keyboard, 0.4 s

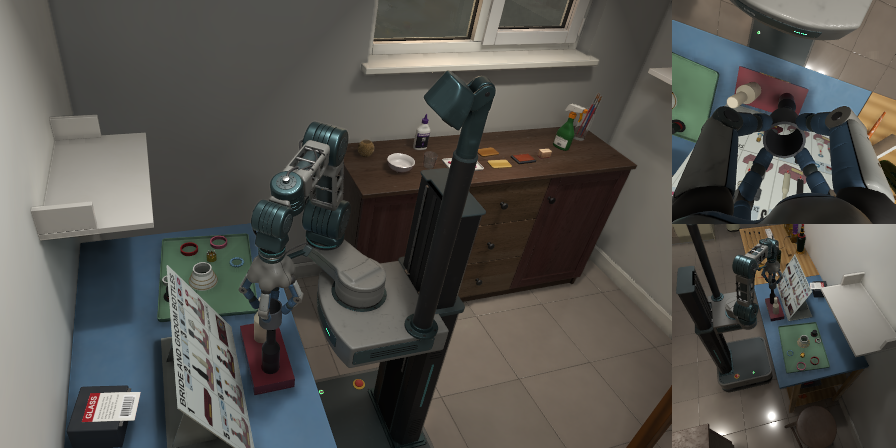R -76 955 931, 0 100 1, -16 1 -99, 50, tips 0 -34 157, 34 0 157, 0 35 157, -35 0 157. Base. Camera 1211, 5 60 80, 100 -8 0

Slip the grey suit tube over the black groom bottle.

> d2 f6 s4 q1 x15
